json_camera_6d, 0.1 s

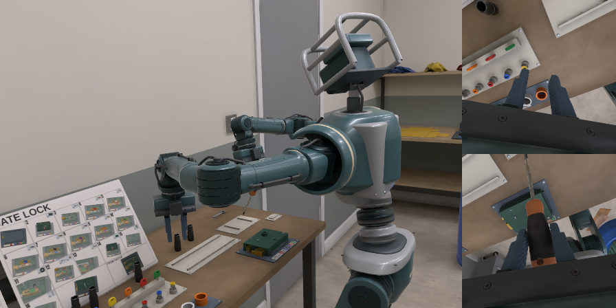R 87 98 1409, 24 97 -1, 74 -17 65, 33. L -152 231 1112, 5 98 22, 96 -11 25, 30. Base. Camera 595, -5 -98 -21
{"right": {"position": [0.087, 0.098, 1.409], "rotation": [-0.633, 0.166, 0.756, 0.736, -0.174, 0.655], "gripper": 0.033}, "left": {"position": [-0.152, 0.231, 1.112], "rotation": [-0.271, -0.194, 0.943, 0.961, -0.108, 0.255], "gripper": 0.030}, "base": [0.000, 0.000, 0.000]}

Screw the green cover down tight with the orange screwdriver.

{"right": {"position": [0.083, 0.092, 1.352], "rotation": [-0.519, 0.397, 0.757, 0.773, -0.161, 0.614], "gripper": 0.000}, "left": {"position": [-0.152, 0.231, 1.112], "rotation": [-0.272, -0.195, 0.943, 0.961, -0.108, 0.254], "gripper": 0.030}, "base": [0.000, 0.000, 0.000]}
